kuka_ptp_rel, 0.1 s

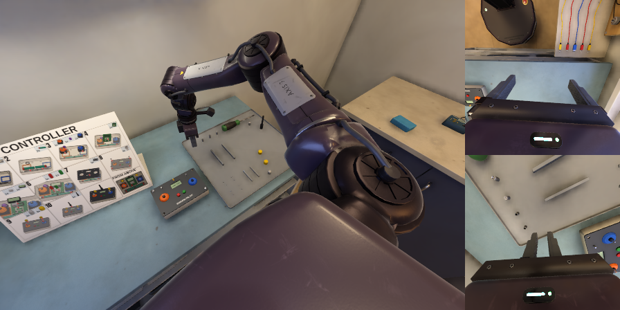R joints 97 34 -126 63 -64 20 61, 591 -317 74, -1 1 -100, -87 50 1, 20. L joints 150 68 -139 137 -81 19 137, 337 279 232, 0 0 -100, 24 97 0, 110. Torso joints 766. Base. Head -46 52. Camera 108 -54 650, 43 -45 -78, -72 -70 0

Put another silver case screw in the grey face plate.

R: PTP_REL {A1 -1.37, A2 -0.21, A3 0.32, A4 -5.55, A5 -0.99, A6 1.53, A7 -11.78}
L: PTP_REL {A1 0.16, A2 0.01, A3 0.08, A4 -0.02, A5 -0.14, A6 0.20, A7 -0.04}
SET_torso({t1 -1.1})
